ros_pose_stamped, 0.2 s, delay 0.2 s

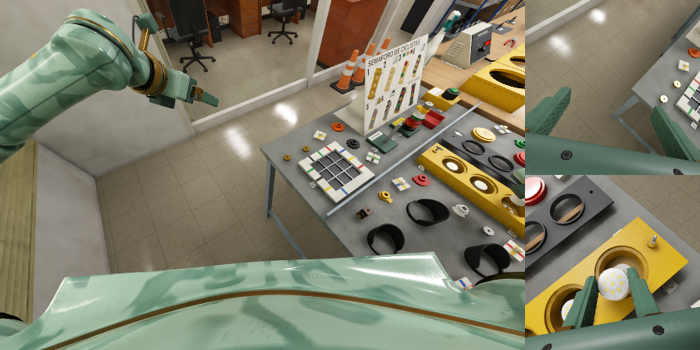R 285 -830 97, 2 -64 -77, -100 -2 0, 36. L 521 139 317, 61 -32 -73, -46 -89 0, 98. Base. Camera 108 -5 587, 53 -3 -85, -6 -100 0
right_pose: {position: {x: 0.2847, y: -0.8303, z: 0.0970}, orientation: {x: 0.673, y: -0.657, z: 0.243, w: 0.237}}
right_gripper: {position: 0.0361}
left_pose: {position: {x: 0.5213, y: 0.1386, z: 0.3175}, orientation: {x: 0.904, y: -0.219, z: 0.357, w: 0.088}}
left_gripper: {position: 0.0982}
base: {forward: 0.0000, left: 0.0000, turn_left: 0.000}

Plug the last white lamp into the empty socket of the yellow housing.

right_pose: {position: {x: 0.2786, y: -0.8365, z: 0.0968}, orientation: {x: 0.667, y: -0.660, z: 0.247, w: 0.240}}
right_gripper: {position: 0.0261}
left_pose: {position: {x: 0.5216, y: 0.1390, z: 0.3173}, orientation: {x: 0.904, y: -0.219, z: 0.357, w: 0.088}}
base: {forward: -0.0001, left: 0.0000, turn_left: 0.000}
